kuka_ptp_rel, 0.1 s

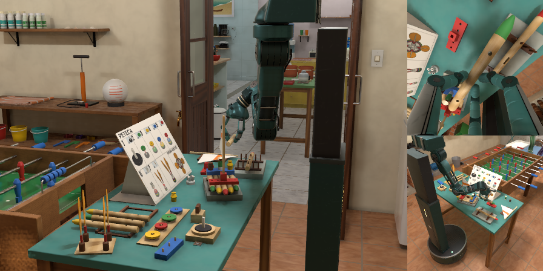R joints 73 22 103 51 -108 127, 291 -354 162, 13 8 -99, -99 -9 -13, 21, tips 0 -24 153, 14 8 150, -14 8 150. Torso joints 749. Base. Camera -168 1637 668, 28 -93 -23, -96 -29 -1

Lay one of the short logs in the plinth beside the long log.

PTP_REL {A1 2.63, A2 -0.21, A3 -2.22, A4 -0.29, A5 0.33, A6 -4.07}
GRIP(5.8)
